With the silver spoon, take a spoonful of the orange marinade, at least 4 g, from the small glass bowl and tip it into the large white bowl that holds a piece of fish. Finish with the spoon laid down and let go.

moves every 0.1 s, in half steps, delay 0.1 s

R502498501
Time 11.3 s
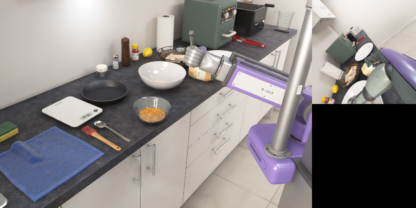C529 R538614572454524586589516543093t515490622i521603619m504605623r487605619l472601598e560609511

hold
Ri501500500r500493502l500498501
Ri502500500m501500500r500464501l501481507
Rm502500500r501442485l504457503
Rm502500500r503439464l509440482
Ri501500500r504461462l509452467
Rr503484472l507474470
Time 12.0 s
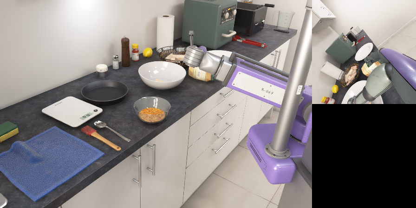C529 R538614572454524586589516543093t515490622i523603619m506605623r490540599l477547596e560609511

Rr501497489l503492483
Rr500499495
R502494501r500499497
R502482501e498484499
R502464501e498466499
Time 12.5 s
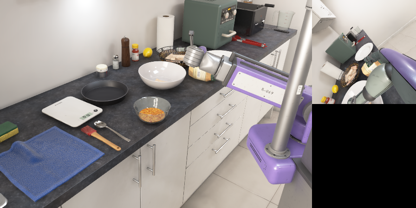C529 R538614572454524586589516543093t515490622i524603619m506605623r491532579l482532571e560608511

R504450501e498452499
R504446501e498448499
R502448501e498450499
R502450501e496454499
R502456501e498458499
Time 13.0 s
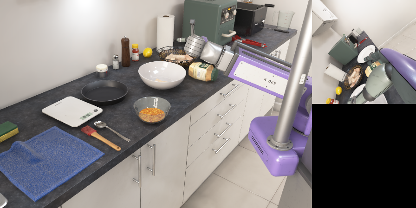C529 R538601572454524586589516543093t515490622i524603619m506605623r491531579l482532571e560595511

R502462501e498462499
R502472501e498472499
hold
hold
hold
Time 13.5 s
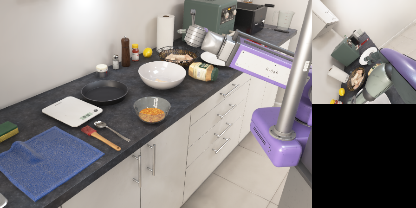C529 R538595572454524586589516543093t515490622i524603619m506605623r491531579l482532571e560589511

hold
hold
hold
R501498502
R497492503505498503500
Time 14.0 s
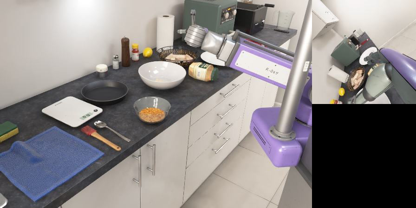C529 R538594572454524586589516543093t515490622i524603619m506605623r491531579l482532571e560589511

R490484508512496509500
R480476511521492516500
R470468513528488520500
R460460510533484523500
R449452503538476529500
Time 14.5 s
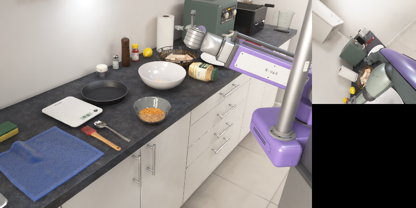C529 R532588574447504585584519552093t515490622i524603619m506605623r491531579l482532571e559592512

R437448495541468532500
R426446482544458530500
R412448464544448528500
R402450440541438526500
R391456414538428519500
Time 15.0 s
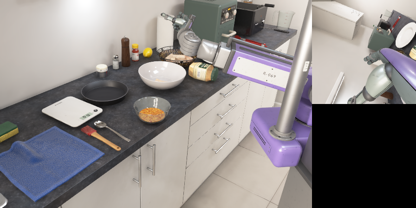C529 R512574568427461556555513582093t515490622i524603619m506605623r491531579l482532571e556599513

R386466386533420507500
R383478359531416494500
R387494337528414483500
R395514320525416469500
R411536314524420457500
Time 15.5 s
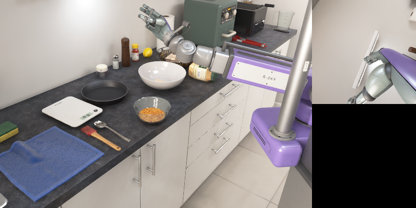C529 R481568531411456484488490599093t515490622i524603619m506605623r491531579l482532571e551600507

R431560320523428446500
R449586337520440435500
R466606358516454426500
R480624391514472419500
R487636424511488414500
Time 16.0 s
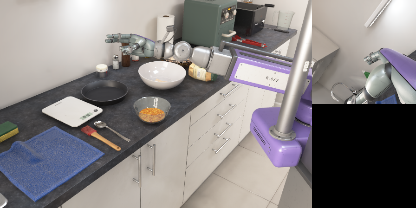C529 R466591488423507436436500577093t515490622i524603619m506605623r491531579l482532571e546595497

R494636459510508416500
R503626490511528420500
R510608515513546429500
R514586533514560440500
R519560545519568453500
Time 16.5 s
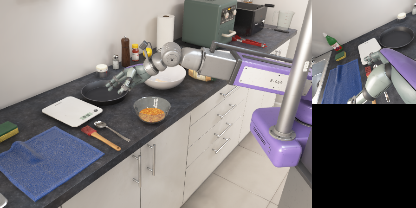C529 R466625483436560453465531588093t515490622i524603619m506605623r491531579l482532571e534594483

R524532548523572467500
R529508545528570481500
R531490537529568491500
R529478531528562497500
R527472522526554503500
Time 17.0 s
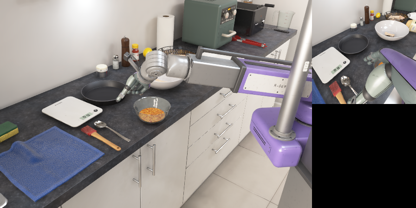C529 R473631496437577508528513595093t515490622i524603619m506605623r491531579l482532571e523595468

R525470515523544506500
R520474510519534507500
R515478504515524506500
R510486503509514505500
hold
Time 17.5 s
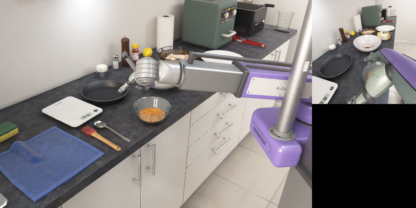C529 R478624500441570540557500582093t515490622i524603619m506605623r491531579l482532571e518595461

R503498503500502500500
hold
R502498501
hold
hold
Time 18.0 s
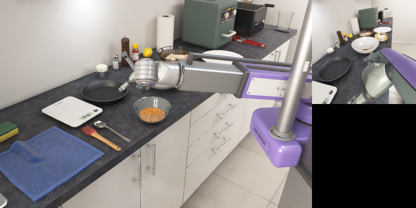C529 R478624500442570542558500581093t515490622i524603619m506605623r491531579l482532571e518595461

hold
R503496503
hold
hold
hold
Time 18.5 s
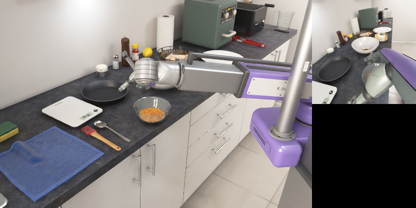C529 R478623500442570542558500581093t515490622i524603619m506605623r491531579l482532571e518595461

R501504502t500503500i500498501m500497500
R500510500t500506500i500495502m500494500
R499522498499500498500t500509500i500492502m500491500
R495532495497500495500t500510500i500490503m500489500
R494540492495500495500t500511500i500491502m500489500
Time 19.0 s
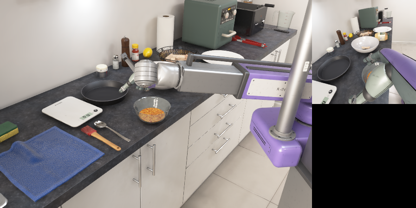C529 R478627500443571541558500581085t515498622i524597621m506598623r491531579l482532571e517598461

R494546492495500495500t500511500i500492502m500489500
R494548490495500495500t500511500i500492501m500489500
R492550490495500495500t500508500i500491500m500489500
R492548490495500495500t500506500i500490500m500489500
R494548492495500495500t500505500i500490500m500489500
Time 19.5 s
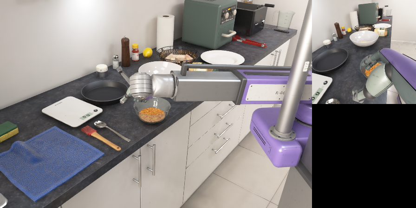C529 R476639497446575539559500581054t515513622i524583623m506580623r491531579l482532571e513607459

R494544492495500495500t500505500i500490500m500489500
R496536493495500495500t500506500i500490500m500495500
R497526495t500507500m500495500
R499516498t500507500i500494500m500496500
R500506500498500499500t500508500i500496500
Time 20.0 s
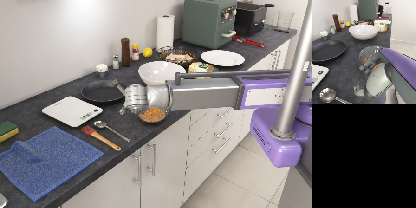C529 R474650495449578537559500581032t515521622i524569623m506568623r491531579l482532571e510614458

Rt500505500
Rt500505500
Rt500504498i500497499m500498499r500500498l501500500
Rt500508497i499495499m500496498r500499496l501500497
R499500502499500498500t500501500i500501500m501500500r500500499l500501500
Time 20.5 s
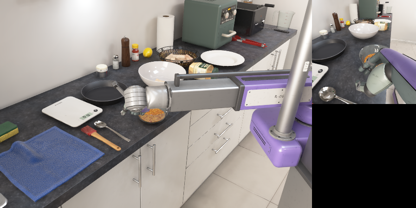C529 R474650495450578536559500581019t516530621i524564623m506564623r491531578l482532570e510614458

R494504500496500493500
R484512498491500487500m500502501
R473522493484500481500i500501500
R465530493480500474500
R457536490475500468500l501500501
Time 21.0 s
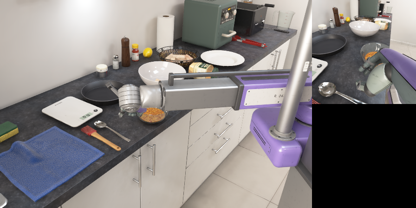C529 R470654493459586530559500581020t515530622i524565623m506565623r491531578l481533570e500613460

R457538490476500467500
R461538491479502471500
R472536497485502479500
R484534498491500487500
R494530500493498494500
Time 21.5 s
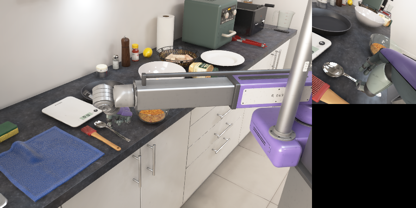C529 R461665490481597514560500580020t515530622i524565623m506565623r491532578l482532570e482617463

R498526501
R499520502
R501512502
R501506502
hold
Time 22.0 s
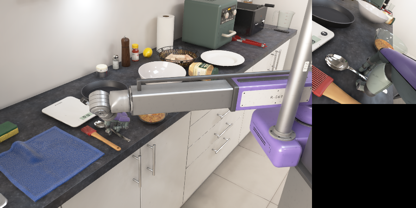C529 R460670490483598512559500581020t515530622i524565623m506564622r491532578l482532570e481621464

hold
R502498501t500504500i500498500m500498501
R502496501t500505500i500496500m500497501
Rt500505500m500496501
R499496502t500505500i500496500m500495500
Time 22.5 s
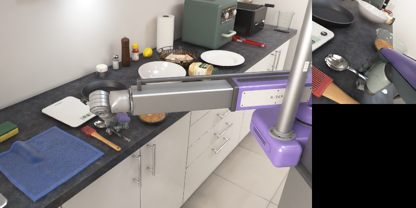C529 R460670490483598512559500581014t515533622i524563623m506562623r491532578l482532570e481621464

Ri500496499m500494500
Rt500504500i500495499m500494500
R504498501t500504500m500494500
Rt500499500i500501500m500500499
Ri500498499
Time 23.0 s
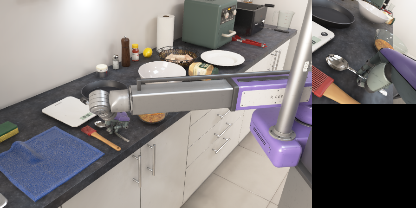C529 R460670490483598512559500581005t515537623i524557622m507556624r491532578l482532570e481621464

Ri500496499
Ri500502500
Rt500503499i500508502m500499500
Rt500508498i499505501m500497499r500499498l501500499
Rt500510497i499500500m500495498r500499496l501499496
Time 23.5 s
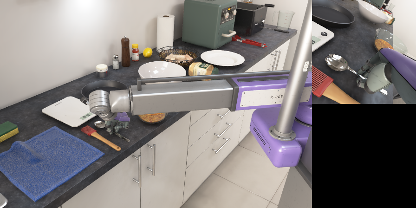C529 R460670490483598512559500581008t515536622i524561623m506558623r491531578l482532570e481621464

R507498496t500508498
R515498490t500505499m499494498r500499496l501499496
R528498481r500499496l501499496
R538498475t500505498r500499496
R544498468t500506498r500499496l501500497
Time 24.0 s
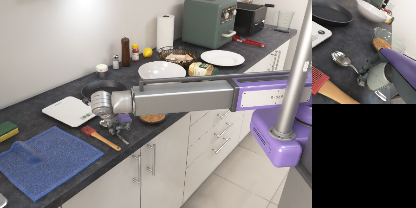C529 R464670487483598512559500581005t516539622i523560622m506556623r491530573l483531564e486621461

R544498466r500499496
R544498468
R541498470
R533498478
R523498485t499505498i500499500m500497499r500500498
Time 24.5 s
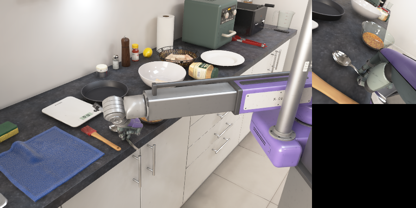C529 R475670479482598512559500581005t516539622i523560622m506556623r492529570l483531561e496621454

Rt500502500m500499500r500500499
R504498499t500499500i500501500m500501500r500500501
Rr500500501
Rt500499499i500502500
Rt500499500m500501500r500500499
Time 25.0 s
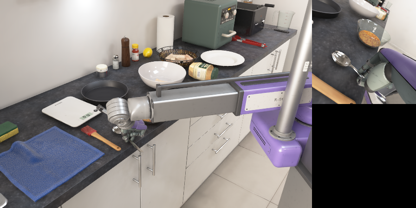C529 R477670478483598512559500581007t516537622i523561623m506558623r492529571l483531562e497621453

Rt500497500i500503500m500503500r500500499
Rt500495500i500504500m500506500r500501502l500500502
Ri500502500r500501503
Rt499497500l500500502
Ri501499500r500501503l500500502
